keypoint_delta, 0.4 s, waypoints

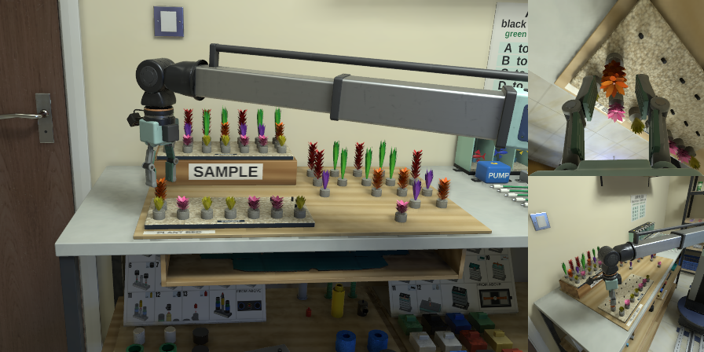R -221 346 1111, 0 100 0, 63 0 78, 44. Base. Camera 445, 1 29 96, 100 -3 0

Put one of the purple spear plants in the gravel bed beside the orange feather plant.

R570450530497500496503500504 B499500500
